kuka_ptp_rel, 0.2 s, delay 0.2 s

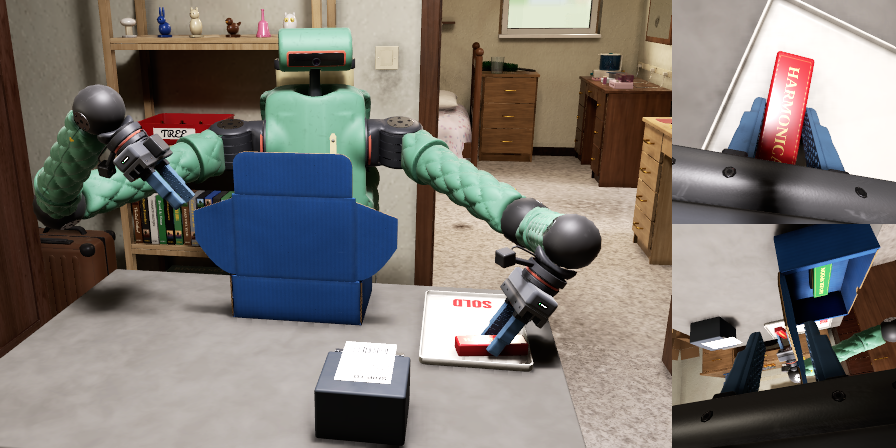R joints 78 45 -47 89 105 -89 -33, 861 -238 230, 13 66 -74, -98 19 0, 40. L joints 76 30 -49 52 -88 96 -70, 1035 291 23, 0 -56 -83, -100 0 0, 35. Torso joints 449. Base. Camera 2054 12 550, -95 2 -30, 3 100 -1

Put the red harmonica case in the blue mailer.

R: PTP_REL {A1 0.03, A2 0.02, A3 0.02, A4 0.06, A5 0.01, A6 -0.01, A7 0.05}
L: PTP_REL {A1 1.04, A2 0.62, A3 0.28, A4 2.15, A5 0.68, A6 1.20, A7 2.31}
L: GRIP(29.6)
